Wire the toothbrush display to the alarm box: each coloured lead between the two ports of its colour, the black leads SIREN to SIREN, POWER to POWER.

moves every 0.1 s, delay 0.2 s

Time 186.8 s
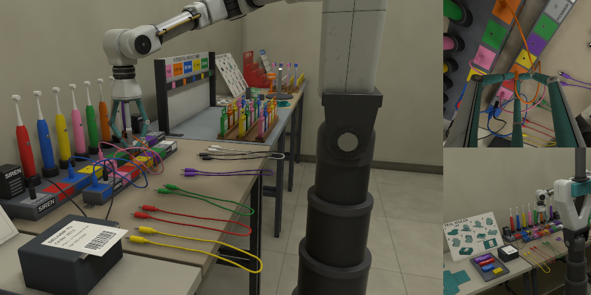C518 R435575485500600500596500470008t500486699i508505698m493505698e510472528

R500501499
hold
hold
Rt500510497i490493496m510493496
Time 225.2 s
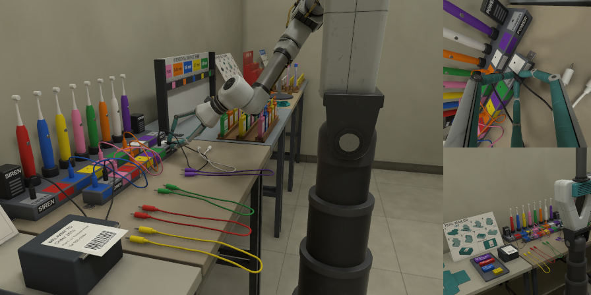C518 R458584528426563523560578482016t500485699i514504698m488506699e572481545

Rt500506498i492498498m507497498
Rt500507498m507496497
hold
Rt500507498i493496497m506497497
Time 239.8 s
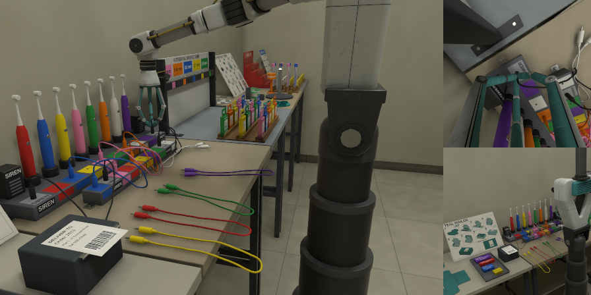C518 R433577566499600500522500402001t500494699i507503699m493502699e514478529

R502503498
hold
hold
R502501497i485493494m515494494
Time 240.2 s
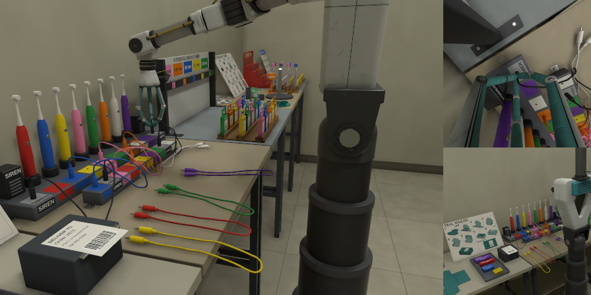C518 R433577567499600500522500403001t500494699i507503699m493502699e515477530

R502499497t500505497i490495496m510497496
Rt500496499i500501499m500502499
R502499497t500490500i507505500m493506500
Rt500490502i508506501m492507501
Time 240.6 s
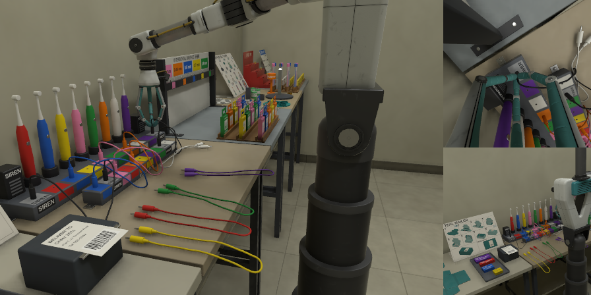C518 R433577566500600500522500402003t500492698i508503699m492502699e515477530

R501497498t500494501
hold
R501496498
R501492498
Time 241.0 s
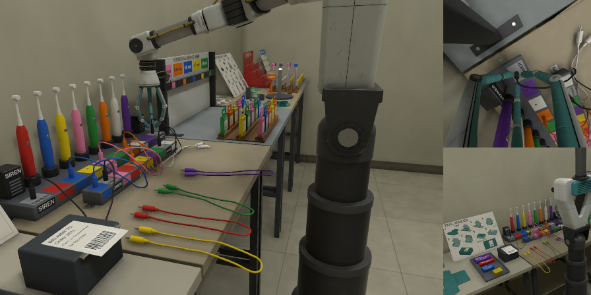C518 R433577566500600500522500403022t500483699i515509700m485509700e515477530

R502484498500499500500
R502470498501498501500
R502457497501496502500
R504446495501494503500m500499500e520474513
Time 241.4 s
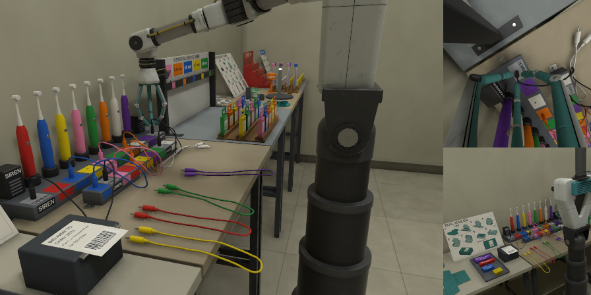C518 R433573566500600500523500403023t500483699i515509700m485509700e517475532

R507442489502492504500
R513451474503488505500
R520465459505485506500
R526482447506482507500
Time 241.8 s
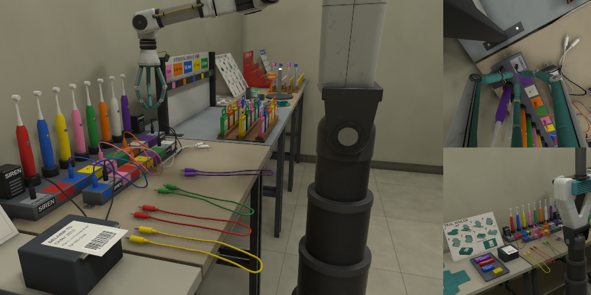C518 R435554563495600502532504405022t500483699i515509700m485508700e527465538

R529493441506481508500
R529500438506481508500
R529503437506481508500
R529503437506481508500
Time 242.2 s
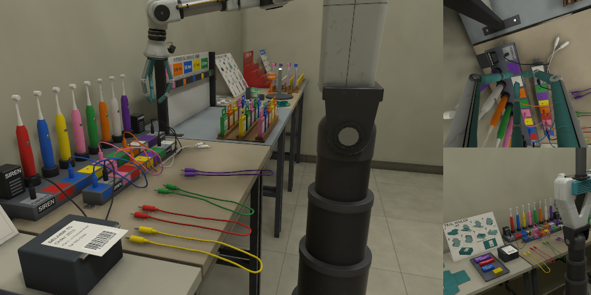C518 R444550543483598509553517417022t500483699i515509700m485508700e546464544

R529504438506480508500
R529504439507480508500
R529505439507481508500
R528509441507481508500
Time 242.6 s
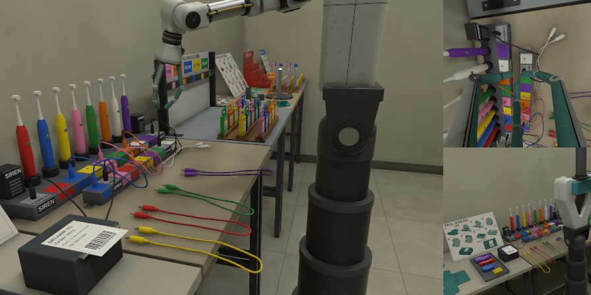C518 R452552524472595512567528431022t500483699i515509700m485508700e557467546

R527516445508481508500e516509501
R524527451509481507500
R521535458509482507500
R517541465509483507500
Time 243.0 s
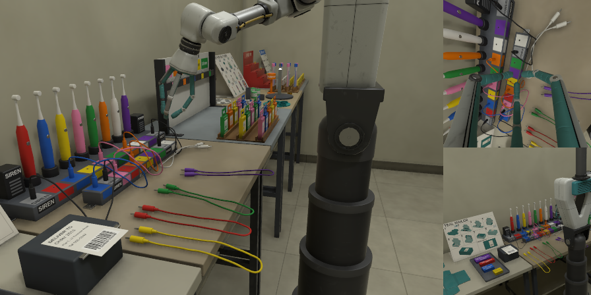C518 R461558504459590514578542454022t500483699i515509700m485508700e562470546

R514541471509485507500
R511533479507488505500
R507523485505492503500
R504512491503495502500
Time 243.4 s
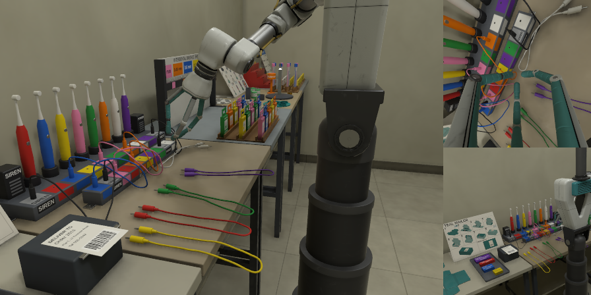C518 R465570495451586516581551470022t500483699i515509700m485508700e560478545

hold
hold
hold
hold
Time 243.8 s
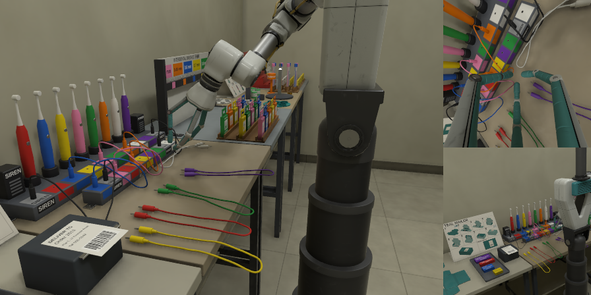C518 R465573493449585516581553475022t500483699i515509700m485508700e559480545

hold
hold
R500499500
hold
hold
R500499499
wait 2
R499501500500498501500
R498503501500496501500
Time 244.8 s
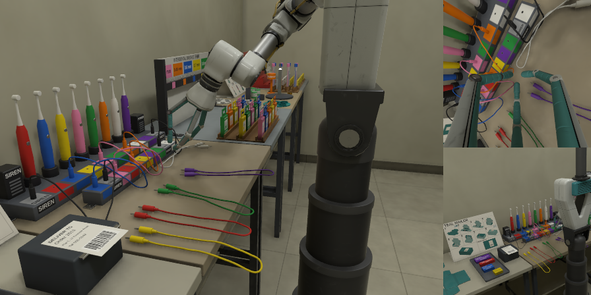C518 R465574494449585515581553475022t500483699i515509700m485508700e559480545

R496508504500492503500
R493512506500487504500
R490517509501483505500
R489519510501481506500
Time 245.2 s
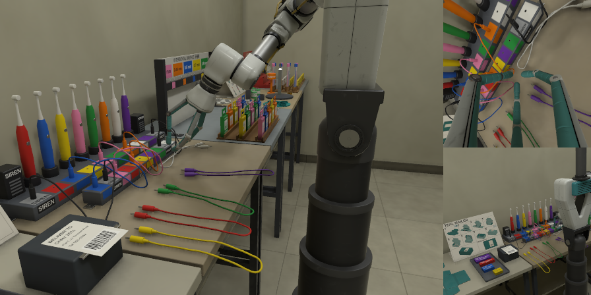C518 R463576495446583511581555482022t500483699i515509700m485508700e562480545

R489519510501482506500
R490519508500485505500
R490519504500490503500
R491521501500494502500
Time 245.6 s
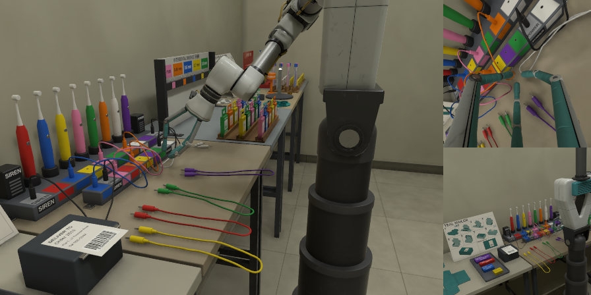C518 R459583498440580500580560500022t500483699i515509700m485508700e565480545

R492519499
R494516499
R496509499
Re505510498
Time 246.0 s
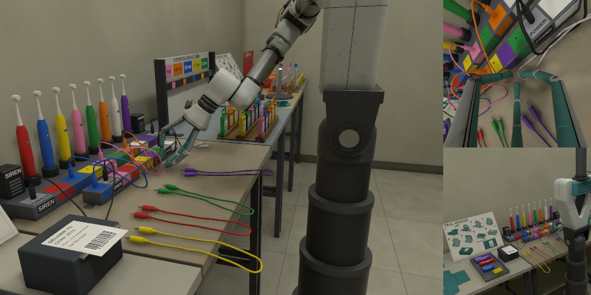C518 R456590498438579497579562504022t500483699i515509700m485508700e563483544

Ri500501500e513512498
Rm500501500e515515497
Re515514497
Rm500502500e514514496
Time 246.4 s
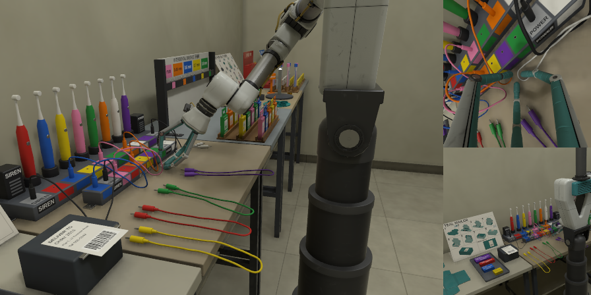C518 R455591498438579497579562504021t500483699i515507699m485507699e565487543

Re514514496
Re514515495
Ri499502500e514515495
Ri499503501m500502501e514515494
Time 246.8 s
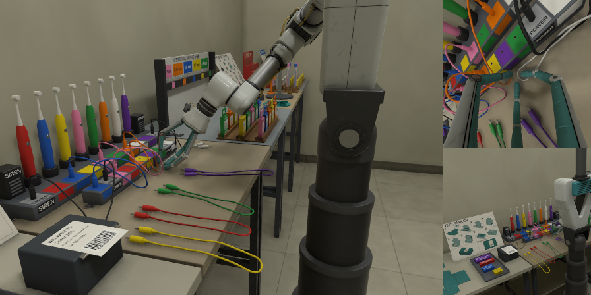C518 R455591498438579497579562504021t500483699i515507699m485508699e569492542

Re514515494
Rm500503501e514516493
Re514516493
Ri500503500e515517492
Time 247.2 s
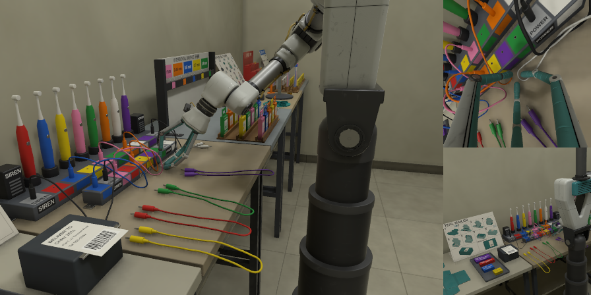C518 R455591498438579497579562504021t500483699i515508700m485508700e573498540

Re514519490
Ri500503500e515520489
Re515522487
R501500498e515523486
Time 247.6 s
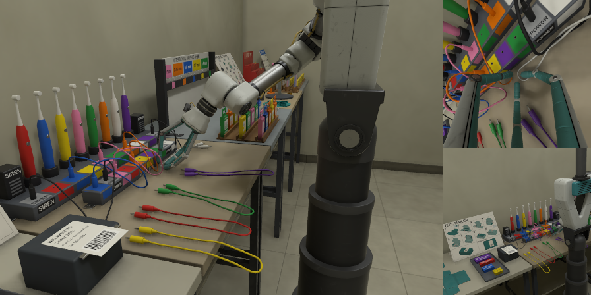C518 R455591498438579497579562504021t500483699i514508699m485508700e578504537

Re515525484
Re515526482
Rm499503500e515528479
Re515530476
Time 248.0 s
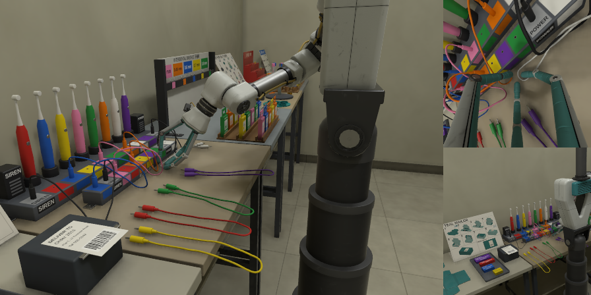C518 R455591498438579497579562504021t500483699i514509699m486508700e583513531

Ri501503501e515532473
R500500498e514533470
Rt500502500i499501501m501501501e512533468
R501501498t500504500i496498500m503498500
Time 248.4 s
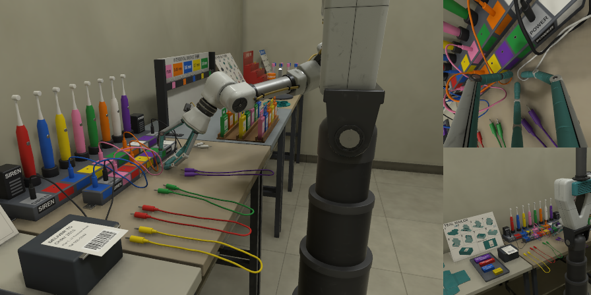C518 R455591498438579497579562504022t500483699i514509699m486509699e588524522

Rt500504500i496497500m504497500
R501501499t500504500i496498500m504498500
Rt500504500i496498500m504498500
R501500499t500504500i496498500m504498500
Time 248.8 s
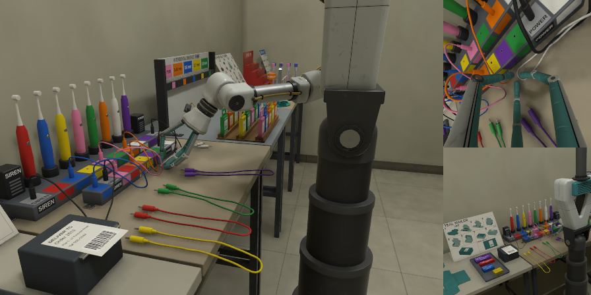C518 R456591498438579497579562504011t500487699i510505699m489506699e590530517

R501500499t500504500i496498500m504498500
R502500499t500504500i496498500m504498500
Rt500504500i496498500m504498500
Rt500505500i496498500m504498500
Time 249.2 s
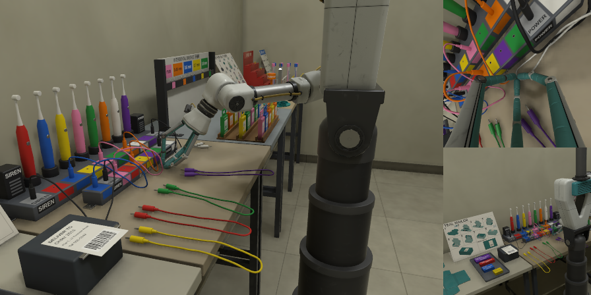C518 R456592498438579497579562504001t500493699i506503699m494503699e590529517

R501499498t500506500i495498500m505498500
R505497498500500498500t500507499i494497499
R510494497500500497500t500508499i493497499m506497499
R516489497500500495500t500507497i492496497m507496497
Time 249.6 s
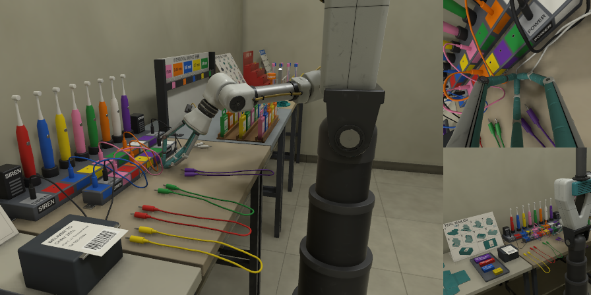C518 R457591498439579497579561504000t500494701i505502701m495503701e590529517

R519484497500500494500t500510496i489493495m511493495
R522478499501501491500t500510496i489492495m511493495
R523474501501502488500
R524470504501503486500
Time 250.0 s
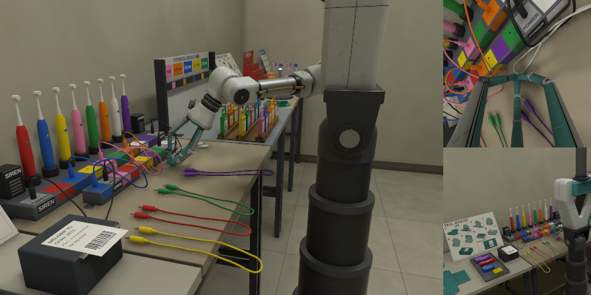C518 R463587498444583497583556503000t500495701i504503701m495503701e592524521

R525468505500503485500t500502499i497498498m503498499
R526467506500504485500
R526467506500504485500t500503498m504498498e491471520
R525467508500503486500t500505498i495497497m505497497e493471518
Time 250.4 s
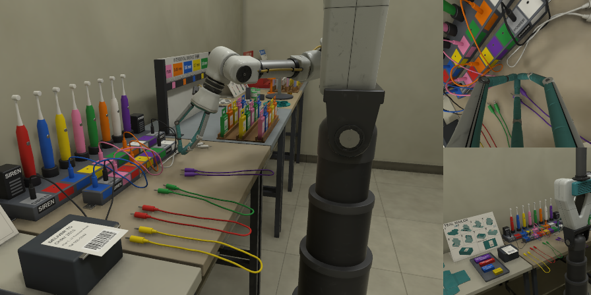C518 R473578500459591499591541500000t500494701i505503701m495503701e589514529

R524468509500503487500t500506498i493496497m507496497
R524468511500502489500t500507498i491495497m508495497
R523468512500502491500
R523468514500502493500t500506498i493495497e510453516
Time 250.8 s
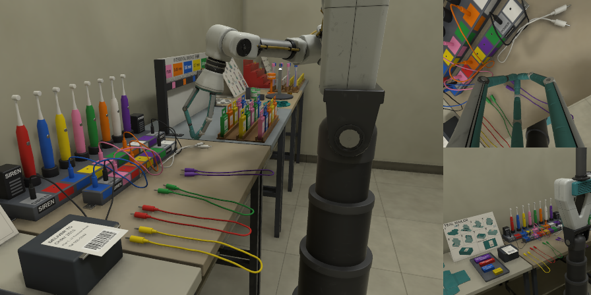C518 R482567503473596501596527496000t500495700i505503701m495503700e586504535

R522469514500502494500t500505498i494496497m507496497e514463510
R518474512499501495500e513490500
R513478510500501497500e510532485
R511483508500501497500i493496497e502574467
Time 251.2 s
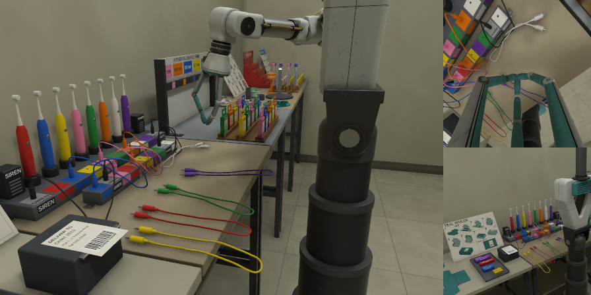C518 R490557509480598501598520494000t500495700i505503701m495503700e590492539

R511485507t500506498e491592454
R513482509500501497500e482582454
R517478512500501496500e487542475
R520472516500501495500t500505498e499500500
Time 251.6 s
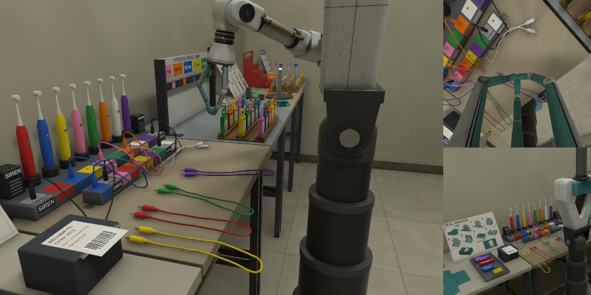C518 R494551512483598500598517493000t500495700i505503701m495503700e588518527

R522470518500502495500e511473516
R523469517500502495500e516463520
R523469516500502495500t500506498i492495497e518461519
R522468515500501496500e518462516
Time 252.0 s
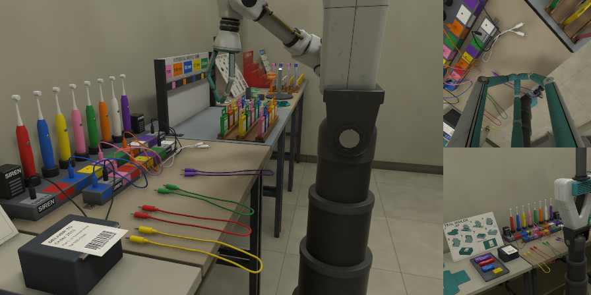C518 R502542518488599500599512491000t500495700i505503701m495503700e589515529

R522468516500501496500e519462514
R522468516500501496500t500505498i493496497e519464511
R522468517500502495500e518462510
R522469517500502495500e518463508
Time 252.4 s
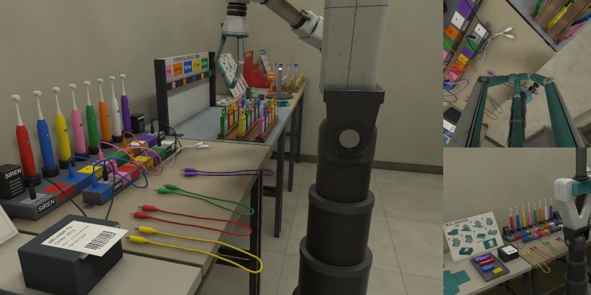C518 R510532524493600500599507490000t500495700i505503701m495503700e596501534

R522469517500502495500i492496497e519463506
R520472514500501496500e517469503
R515477510500501497500e513474502
R510485506e509484500
